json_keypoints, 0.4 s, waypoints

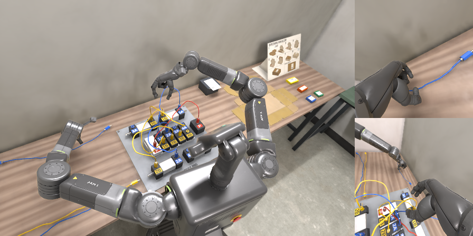R 510 7 1151, -25 18 -95, 59 80 0, 44, tips 15 17 125, 24 77 125, 6 77 126, -10 40 66, -22 39 60. L 598 447 868, -5 -2 -100, -93 -36 5, 16, tips 17 -25 107, 17 -68 108, 6 -43 74, -10 -40 66, -21 -39 60. Base. Camera -171 291 1863, 56 -32 -76, -39 -92 10
{"right": {"points": [540.1, -14.5, 1265.0, 490.9, -18.8, 1150.9, 529.2, 33.0, 1150.7], "thumb": [14.6, 17.4, 124.7], "index": [23.7, 76.8, 125.3], "middle": [6.4, 76.8, 125.5], "ring": [-10.2, 40.1, 66.2], "little": [-21.6, 39.2, 59.7]}, "left": {"points": [603.1, 449.4, 988.2, 580.7, 440.0, 869.3, 614.5, 453.0, 867.4], "thumb": [17.1, -24.5, 106.6], "index": [17.1, -68.2, 107.7], "middle": [6.2, -43.4, 74.1], "ring": [-9.9, -39.9, 66.1], "little": [-21.0, -39.0, 59.9]}, "base": [0.0, 0.0, 0.000]}

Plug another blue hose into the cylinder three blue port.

{"right": {"points": [539.9, -14.7, 1265.2, 490.7, -19.1, 1151.2, 529.2, 33.1, 1151.0], "thumb": [14.7, 17.1, 124.7], "index": [23.7, 77.2, 125.3], "middle": [6.4, 76.9, 125.5], "ring": [-10.3, 39.9, 65.9], "little": [-21.4, 39.3, 59.7]}, "left": {"points": [603.7, 448.1, 935.2, 582.6, 440.2, 816.2, 613.6, 452.2, 814.5], "thumb": [17.3, -26.1, 106.8], "index": [17.5, -64.6, 107.7], "middle": [6.2, -43.5, 75.1], "ring": [-9.9, -40.9, 66.1], "little": [-21.1, -39.0, 58.9]}, "base": [0.1, -0.1, 0.000]}
